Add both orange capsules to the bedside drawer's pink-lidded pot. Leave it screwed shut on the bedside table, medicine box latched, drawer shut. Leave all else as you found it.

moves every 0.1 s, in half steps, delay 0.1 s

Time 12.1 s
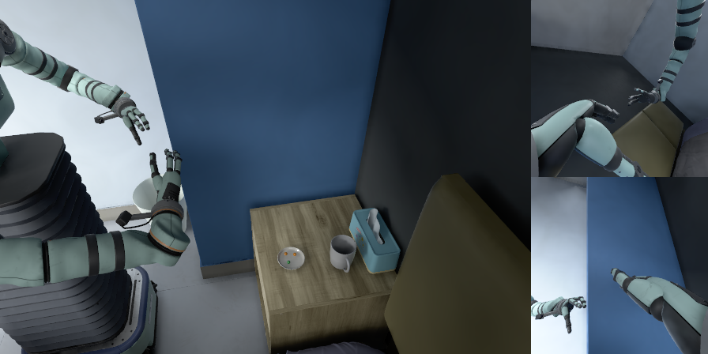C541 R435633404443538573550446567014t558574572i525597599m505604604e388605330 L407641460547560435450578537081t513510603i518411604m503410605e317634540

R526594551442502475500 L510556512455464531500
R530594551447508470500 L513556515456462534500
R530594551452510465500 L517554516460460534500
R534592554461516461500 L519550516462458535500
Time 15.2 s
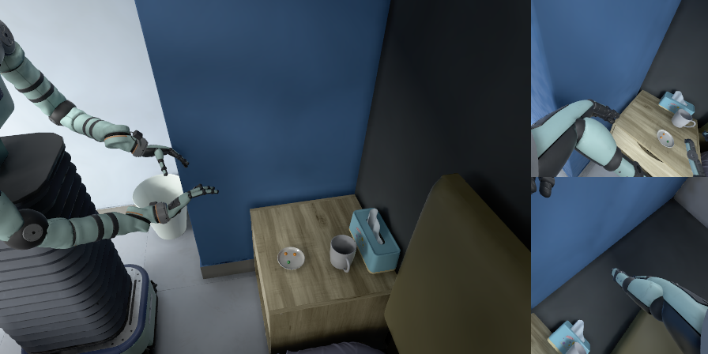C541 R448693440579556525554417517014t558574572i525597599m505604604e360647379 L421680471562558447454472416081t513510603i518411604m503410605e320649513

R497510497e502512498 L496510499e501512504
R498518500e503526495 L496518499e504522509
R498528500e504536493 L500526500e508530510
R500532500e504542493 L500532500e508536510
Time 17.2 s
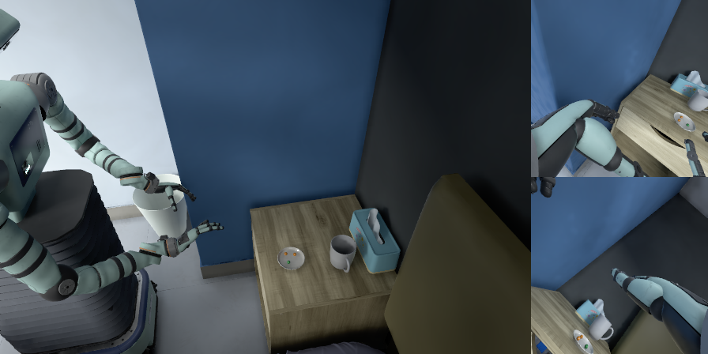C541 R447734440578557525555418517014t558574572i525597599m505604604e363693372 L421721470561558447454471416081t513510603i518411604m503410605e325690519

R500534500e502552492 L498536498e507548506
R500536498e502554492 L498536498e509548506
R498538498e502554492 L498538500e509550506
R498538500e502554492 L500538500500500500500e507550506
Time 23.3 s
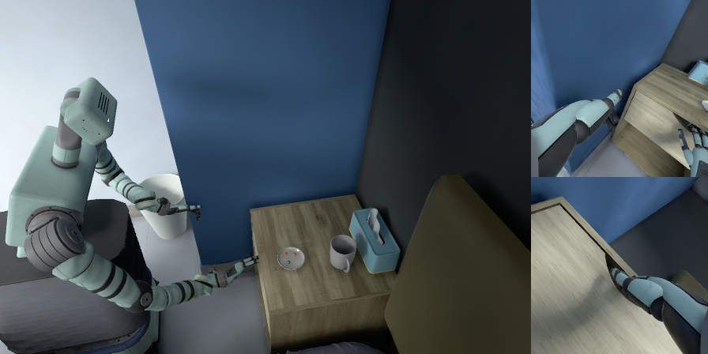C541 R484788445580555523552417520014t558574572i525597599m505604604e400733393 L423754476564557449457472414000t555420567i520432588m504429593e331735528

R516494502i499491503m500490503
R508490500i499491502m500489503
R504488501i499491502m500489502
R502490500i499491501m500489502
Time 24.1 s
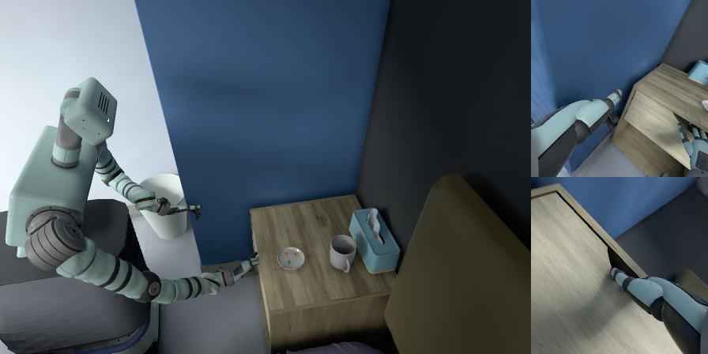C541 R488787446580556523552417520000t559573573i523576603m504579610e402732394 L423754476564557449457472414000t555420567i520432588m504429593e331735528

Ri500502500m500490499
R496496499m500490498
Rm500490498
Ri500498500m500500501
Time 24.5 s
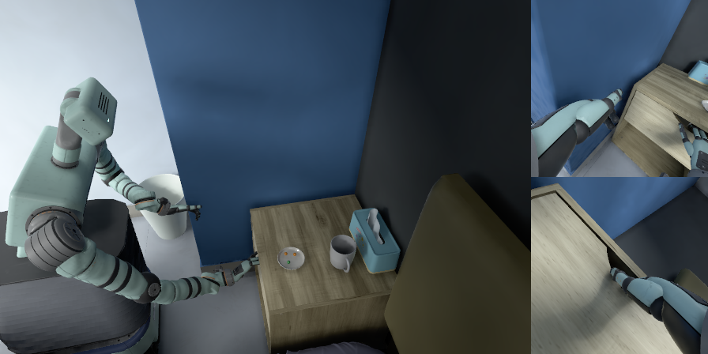C541 R487787446580556523552417520000t559573572i522576603m504567609e402732393 L423754476564557449457472414000t555420567i520432588m504429593e331735528

Rt498501500i499495501m500499501
Rt496503499i499492500m500496500
Rt495503499i499492500m500491498
Rt495504499m500491498
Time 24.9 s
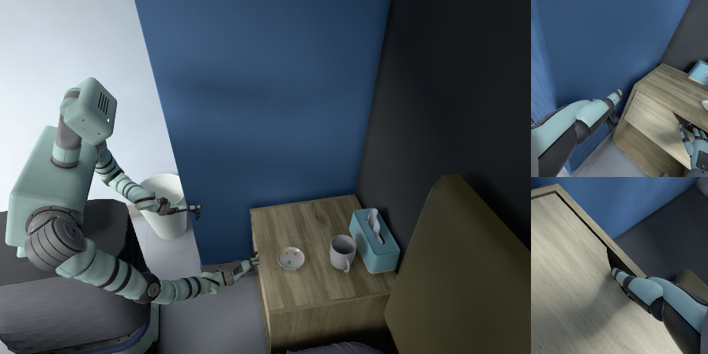C541 R487787446580556523552417520000t558574572i522572603m504565608e402732393 L423754476564557449457472414000t555420567i520432588m504429593e331735528

Rt494504499i499491500m500491498
hold
Rt495503499
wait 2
Rt494504499
hold
Rm500494499
R495498497
R478498497502502500500
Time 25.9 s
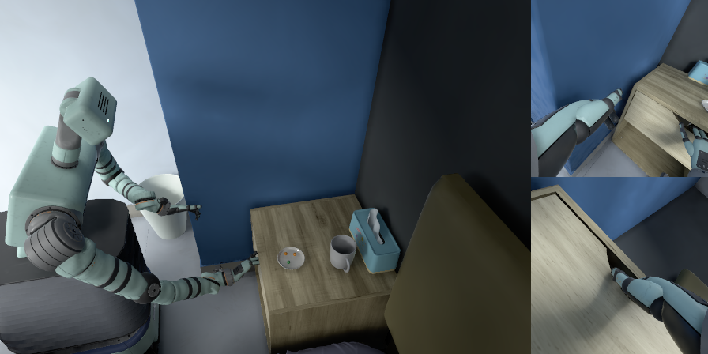C541 R488787446580556523552417521000t558574572i521571603m504564608e402732393 L423754476564557449457472414000t555420567i520432588m504429593e331735528

R462498495505502503500
R452496494505500503500t496503499
R450496494503498505500t497502499i499492499m500493499
R440496491500496510500i499492499 L500496500
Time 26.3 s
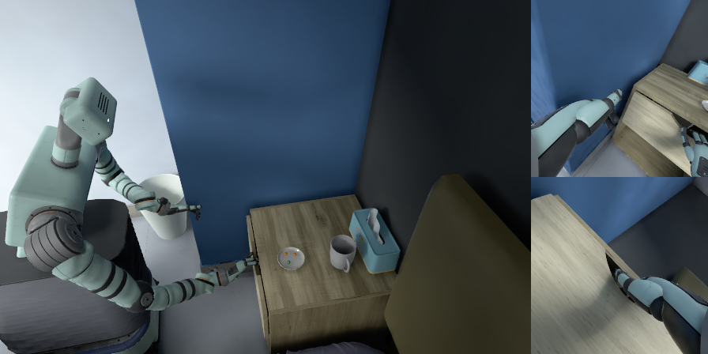C541 R481786446579557524554418518000t552578571i521569603m504562608e396735387 L423754476564557449457472414000t555420567i520432588m504429593e331735528

R429494486497494514500
R419494484494492517500i500492499
R416492483493490519500
R416492483493490521500i500493499
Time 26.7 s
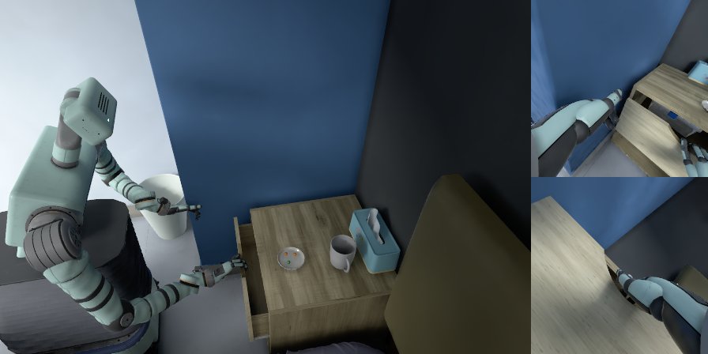C541 R467786443571566525562424523000t550579570i521565603m504558607e383739374 L423753477564557449457472414000t555420567i520432588m504429593e332735528

R415492485491490520500i499493499
R416492483491490518500i499493499m500498499
R416492483494490517500i499493499m500495497
R416492483492492516500i499493499m500495497
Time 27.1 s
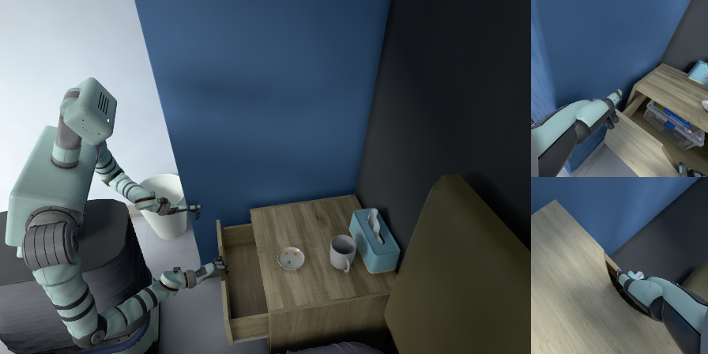C541 R446785439556579525572438533000t550579570i520562602m504555606e363739362 L423753477564557449457472414000t555420567i520432588m504429593e332735528

R416492483492492516500m500494497
R416492483492490516500m500494497e468482457
R417492485492490516500m500494497e474480456
R421492484492492515500m500494497e474480463
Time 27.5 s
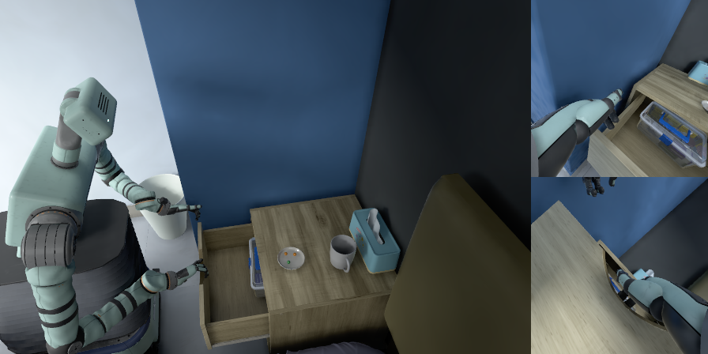C541 R427784435544587523576450541000t550579570i520559602m504551604e354735353 L423753477564557449457472414000t555420567i520432588m504429593e332735528

R427492486493492513500i500497499m501494497e475482467
R441494489495494511500e482486475
R459494492496496507500
R481496495i500495498m500497499
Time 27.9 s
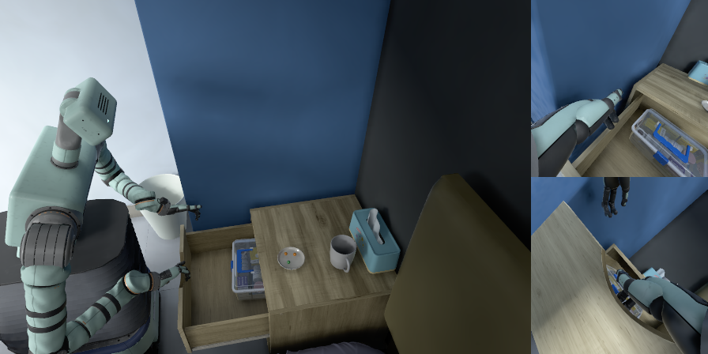C541 R414783433535591521578459547000t550579570i520556601m505548602e350732348 L423753476564557449457472414000t555420567i520432588m504429593e332735528

R494498499500500502500
Ri499495498
Ri499495498m500499499
Ri499495498m500499500
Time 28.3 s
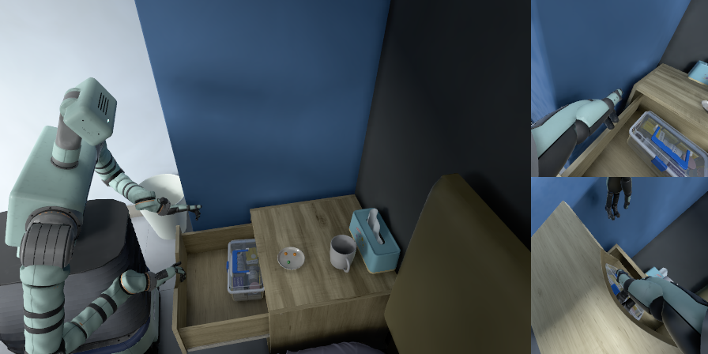C541 R411783432533592520579461548000t550579570i520554600m505547602e349731347 L423753476564557449457472414000t555420567i520432588m504429593e332735528

Rm500501500
Ri500495498m500501501
Rm500502501
Rm500499500
hold
Ri499496498
Rm500500499
Rm500501500
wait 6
Ri500497498m500501500
hold
hold
hold
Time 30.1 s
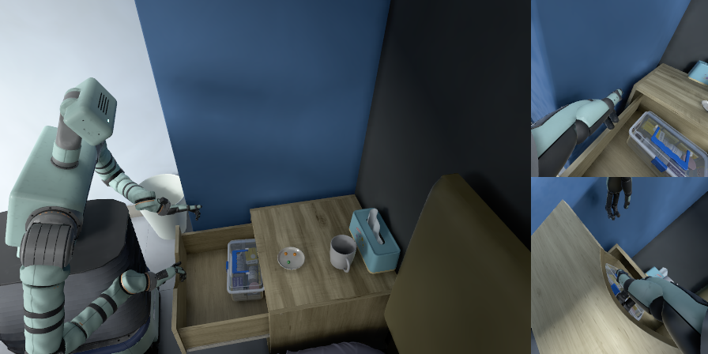C541 R411783432533592520579461548000t550579570i520553599m505549602e349731347 L423753476564557449457472414000t555420567i520432588m504429593e332735528

hold
hold
hold
hold
hold
hold
hold
Rt500499500
hold
hold
hold
hold
hold
hold
Rt501500500
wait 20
Rm500501500
hold
hold
hold
hold
hold
hold
hold
hold
hold
hold
hold
hold
hold
hold
hold
hold
hold
hold
hold
R512486501t500500501i500499500m500502502
R524474504t502499501i501510503m500517506
R530456505500498498500t505497502i503529505m500532506
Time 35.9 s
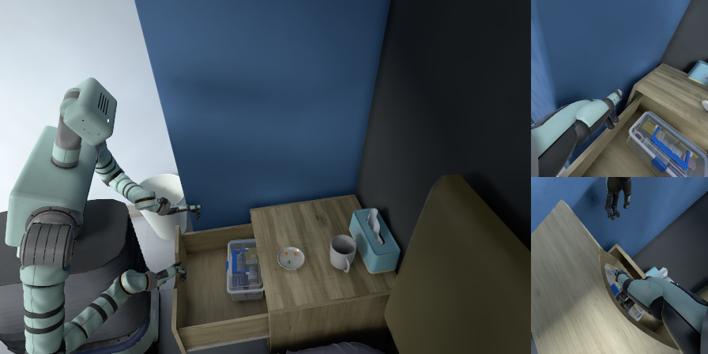C541 R413782432533592520579461548000t551578570i519551598m505550603e350732347 L423753476564557449457472414000t555420567i520432588m504429593e332735528

R540442506500494498500t506496502i504533502m500540503
R568454507502484499500i504530498m500533498e598494477
R597476510503472497500m500520497e644482470
R608494515505460497500e665464473
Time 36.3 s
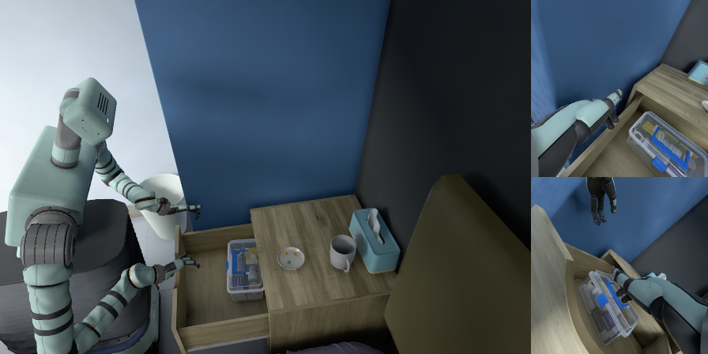C541 R426772434532591524573460555003t557574573i524587601m505593608e372730342 L423753476564557449457472414000t555420567i520432588m504429593e332735528

R607506518504454501500e673444484
R596514520505448503500i500501500e671428501
R583522521505444505500
R576526519505446505500
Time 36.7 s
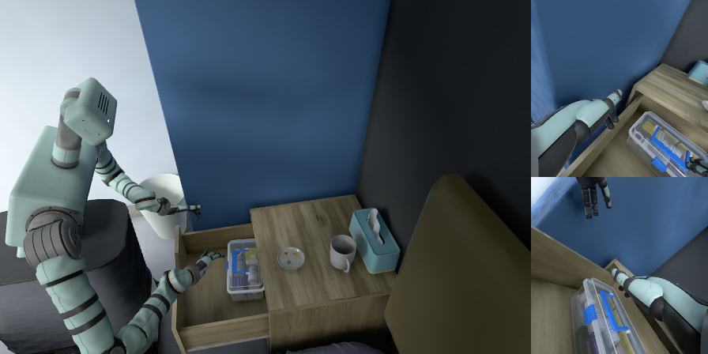C541 R447775440521591537549458576008t558574573i525592600m505598607e408716342 L423753476564557449457472414000t555420567i520432588m504429593e332735528

R570524516504450507500 L500500498498500501500
R557524512502458507500 L509518490488494507500
R539526508501468504500 L517538480478486513500
R516532504500482502500 L526552471470480519500
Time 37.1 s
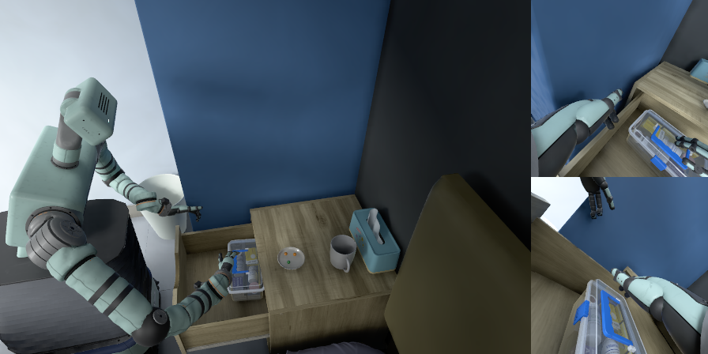C541 R460781443505590544524456587009t558574573i525592600m505598607e424707354 L424756475564557448459467415000t555420567i520432588m504429593e333735527

R498536501 L531558468465476524500
R492532500 L530554470465472524500
R490524500 L526546471465468524500
R480514499 L523542475468464523500
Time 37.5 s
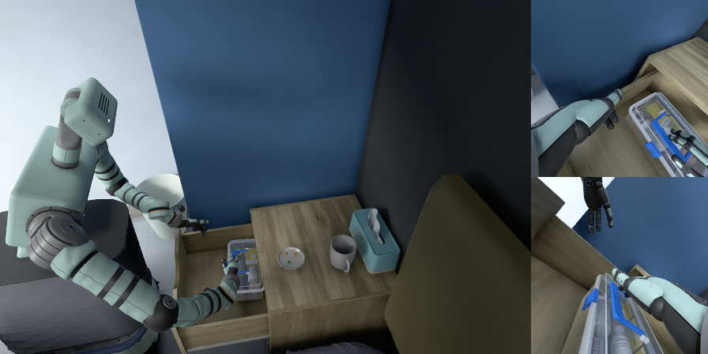C541 R461788444500590544518457588009t558574573i525592600m505598607e426710362 L431768469564554446482442421000t555420567i520432588m504429593e339739516

R472504497 L522542477470462521500e533506451
R468498498 L518546476472460520500e537502460
R468498498m501499500 L515552473473458518500e531502452
R468498498i500499501 L512556468473458518500
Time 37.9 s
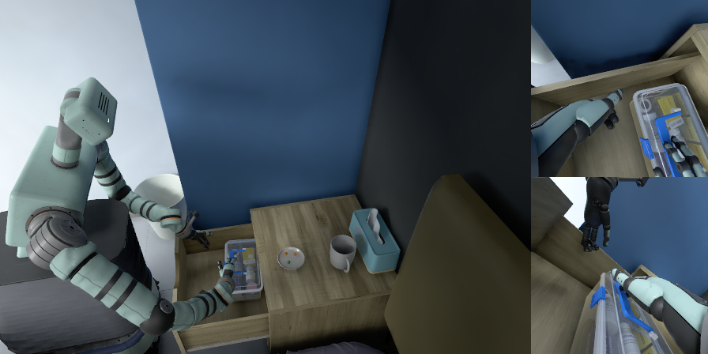C541 R456791443501590544518457588009t558574573i525593600m504599606e423712360 L436779463571553453515424437000t555420567i520432588m504429593e345741505

R468496498 L507554463473458516500
R468496498i500498501m502498501 L504540460472460514500e522496452
R469498499 L502528457472464512500e530494479
R480502499i500498500 L502518466479472509500e531496491
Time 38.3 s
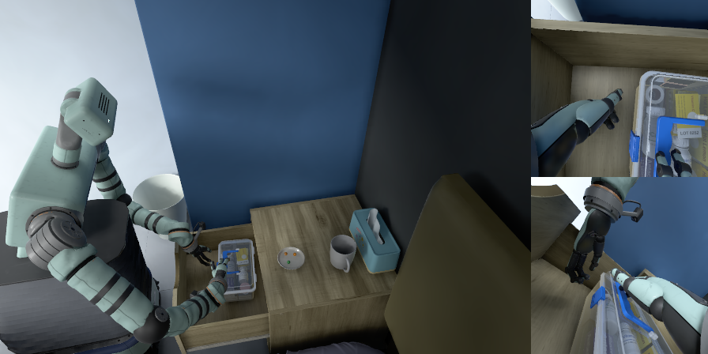C541 R449791443500590544518457588009t558574573i525593601m504599606e420713355 L439792454578553466543416468000t555420567i520432588m504429593e351740491

R488506499i500498500m502498501 L501512478486480507500e524496496
R492504500m502497501 L499504487491490504500e515498500
Ri500496501 L499498498
Ri500495502m502496501 L500498502500500500500
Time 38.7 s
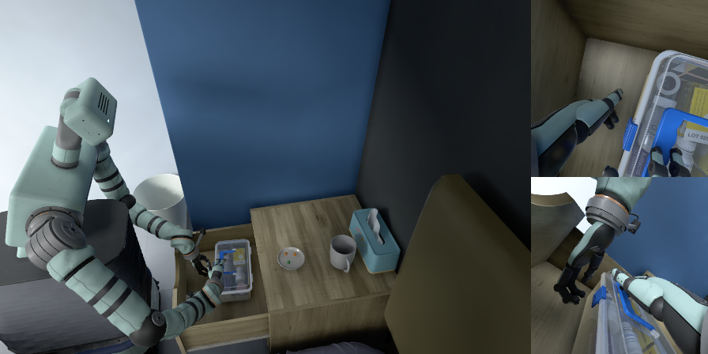C541 R447791442501590545518456588010t558574573i525594599m504600606e418714354 L440795450580553472550415482000t555420567i520432588m504429593e353740491

hold
Rm502496501 L502496500
Ri499494502m502496501 L514500503
L523504508500498500500
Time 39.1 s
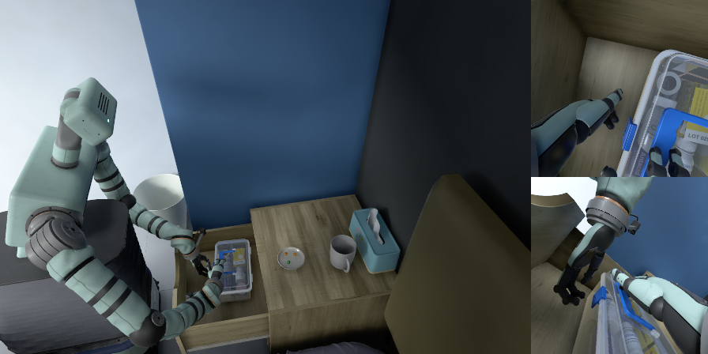C541 R447791443500589545518456588010t558574573i525594600m504599606e418714354 L440795450580553472550415482000t555420567i520432588m504429593e355740491

Rm502496501 L525502506e531494501
Ri499494503m503495501 L522496503e531494508
L514490501
Ri499493503m503496502 L506486501
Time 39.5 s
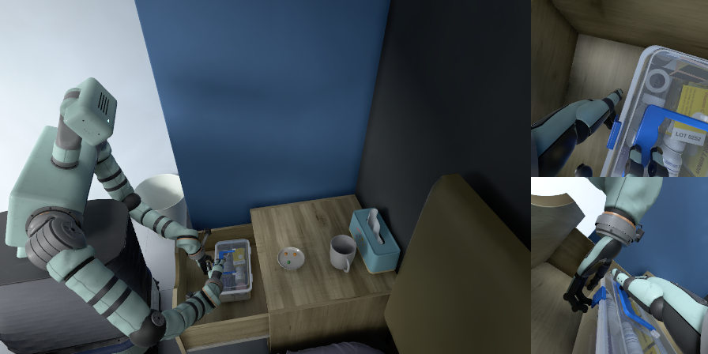C541 R447791443500589545518456588009t558574573i525593600m504598606e418714354 L445796451580553472550415482000t555420567i520432588m504429593e359739491

L501482502e508500510
L498480501e508500516
L492482500i500503499
Ri499492502 L486486499i500505499
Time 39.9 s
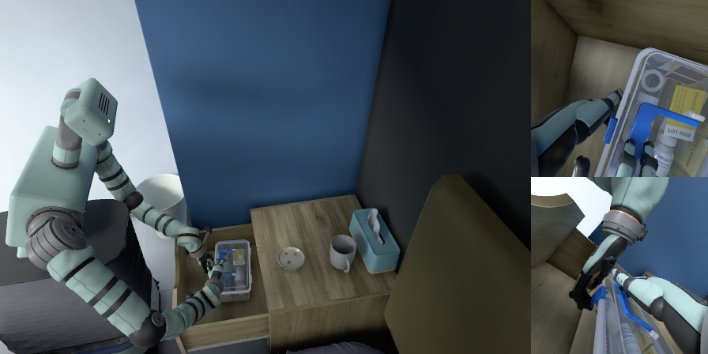C541 R447791443500589545518456588009t558574573i525593600m505598607e418714354 L446793451580553473550415483000t555420567i520430589m504429593e360739494

L482492500
L482492500
L488486499
L494480500
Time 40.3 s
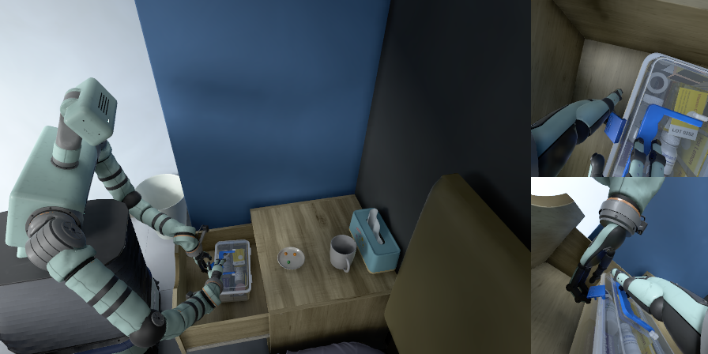C541 R447791443500589545518456588008t558574573i525592600m505597607e418714354 L442791451580553472550415482000t555420567i520433588m504429593e357740495

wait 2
Ri499492502m503497500
hold
R499500498
R499478489i498492502 L502496500500504500500
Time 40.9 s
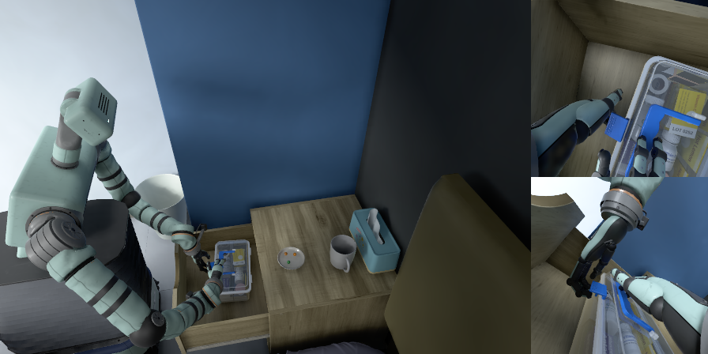C541 R447791443500589545518456588008t558574573i525592600m505597606e419714354 L442789451580553473550415483000t555420567i519432588m504429593e357740495

R501456478497502497500m502498501 L504494501500506500500
R508446459488506491500i499499501 Li500501500
R514448437477510484500i501505499m498502500
R516454428477516484500i501507498 L500494502
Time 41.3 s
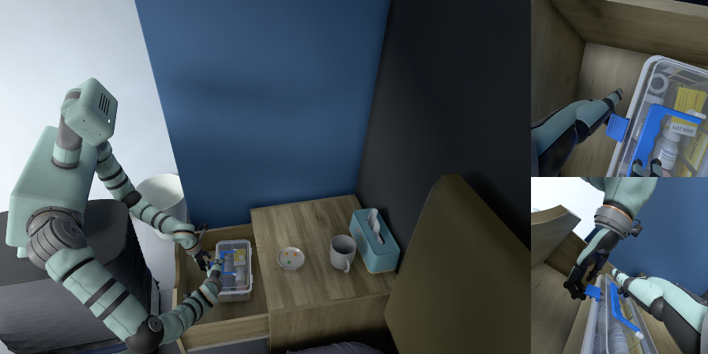C541 R448782435507592538520461590004t558574573i523586602m507595607e420704343 L442789451579553470550415481000t555420567i519433588m504429593e358740496

R518458426478522488500m498502499 L500490502
R518462426481526493500 L502476500499500496500
R517468430483530494500 L504460501496500493500
R513478448486532497500m500501500 L504452501496500491500
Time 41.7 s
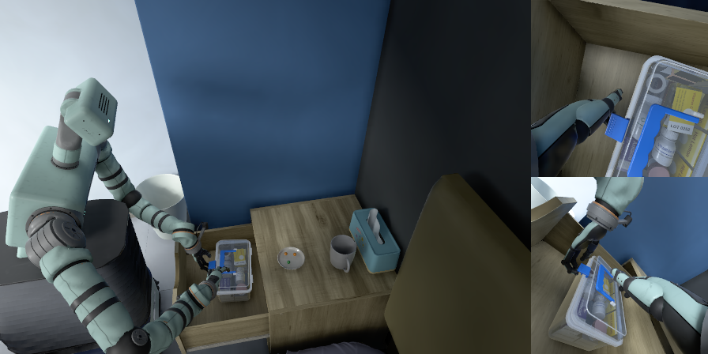C541 R452775420518596523531473591008t558574573i524592600m505597606e417696333 L443786451580552470549415482000t555420567i519433588m504429593e358740496

R511490466492532500500 L506450501496500491500
R507500479498534501500e479520495 L508450502496500491500e507498514
R505508489501536502500 L512450503497500489500
R503510495503538503500 L514452503497500489500i500500501
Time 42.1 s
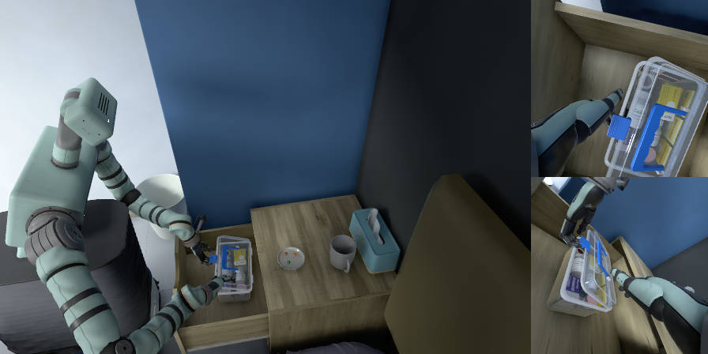C541 R455773410522597511553478582008t558574573i524592600m505598606e411696328 L444776451583546469543411484000t555420567i519433588m504429593e357740499

R503510495505538503500 L516454502497500489500
R503510495508540502500 L520454503497500489500
R503510495510540502500 L522456503496500491500
R503508495512540501500 L526456504496500491500i500500499
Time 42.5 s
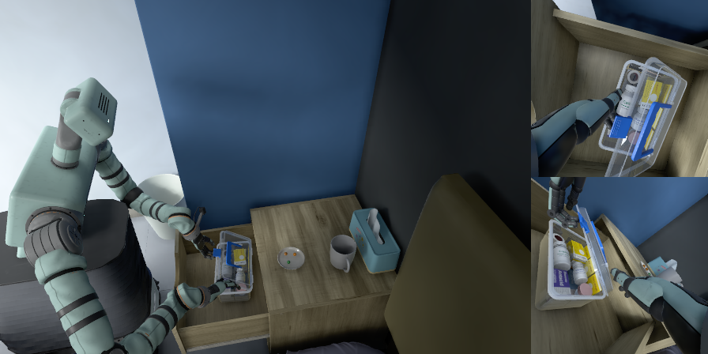C541 R457776408522597509578477559008t558574573i524592600m505598606e402708329 L449764452587537468535407487000t555420567i519433589m504429593e360739500

R500504498513538499500e465544516 L528458505497500489500
R498500500506524500500 L530462503495500488500
R498498501502508499500 L532464504495500488500
L530470503496500491500
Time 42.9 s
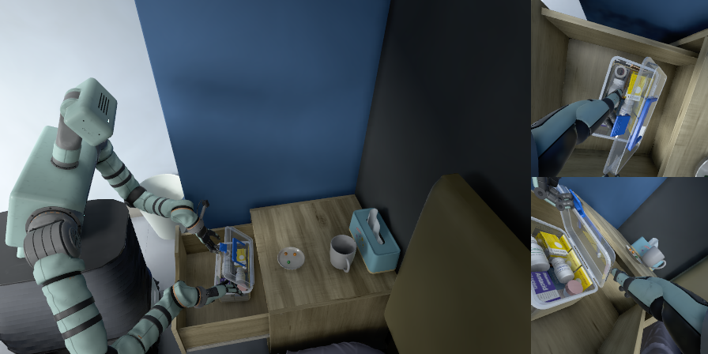C541 R457777408523597510589475539008t558574573i524592600m505598606e397713331 L455757452589530467528405489000t555420567i519433588m504429593e363738500

L526476502498500493500
L522480503498500493500
L514486501
L506490501499500498500
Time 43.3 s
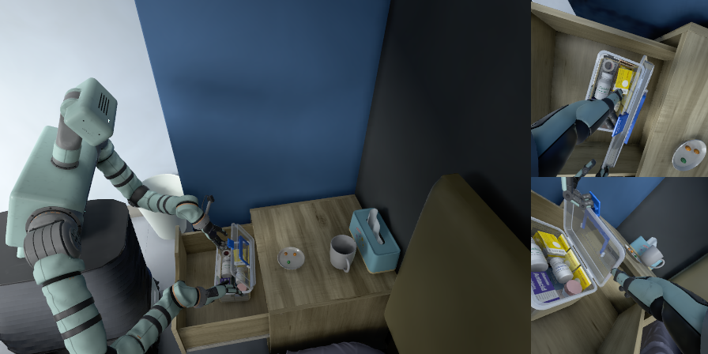C541 R457777408524596510589474538008t558574573i524592600m505598606e396714331 L461752453591524466523403492000t555420567i519433588m504429593e367737499

hold
L500496502500500498500
hold
hold
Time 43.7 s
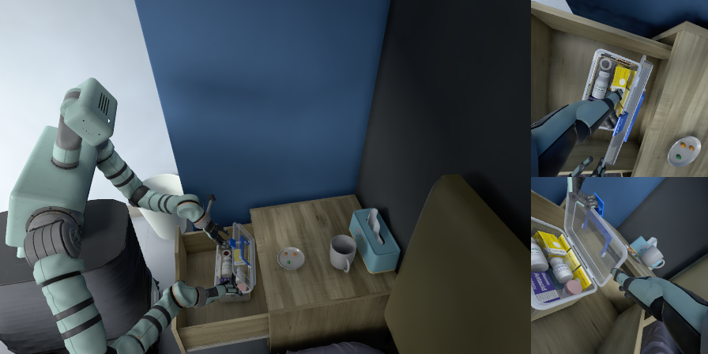C541 R457777408524596510589474538008t558574573i524592600m505598606e396714331 L462751453591523466522403492000t555420567i519433588m504429593e367737499

hold
R500496502
R501496504
hold
hold
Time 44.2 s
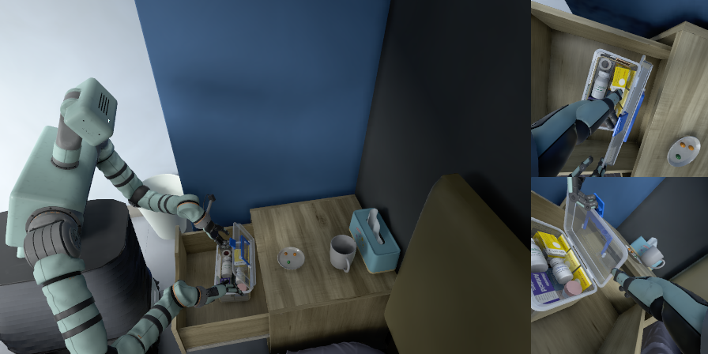C541 R458777408524596510589474538008t558574573i524592600m505598606e397714331 L462751453591523466522403492000t555420567i519433588m504429593e367737499

hold
Rt501498501
Rt505481512i499500502m500498500
Rt495453527i497497504m500496500
Rt469430530i496497503m501493499
Rt456434520i497496503m501494499
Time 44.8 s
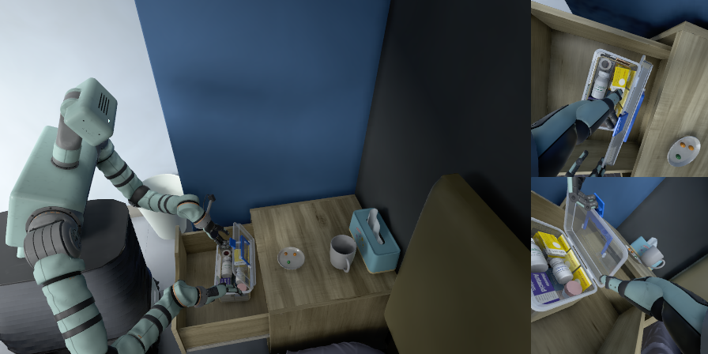C541 R458777408524596510589474538044t555535597i522591603m505594606e397714331 L462751453591523466522403492000t555420567i519433588m504429593e367737499

Rt462456507i498499501
Rt478477498
Rt493490497
Rt494495498
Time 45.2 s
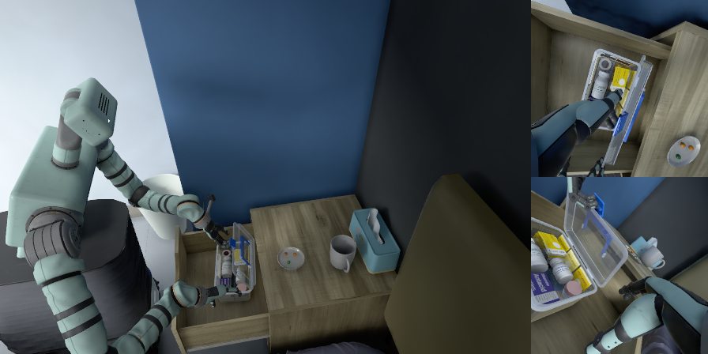C541 R458777408524596510589474538080t518492604i520590604m506590606e397714331 L462751453591523466522403492000t555420567i519433588m504429593e367737499

R495500511499506504500t495507500i500494501m500494499
R491506529498518508500t496514501i500489501m500488500
R488508540497528512500t498516501i500488501m500488500
R486510548495532513500t500514500i500488500m500488500
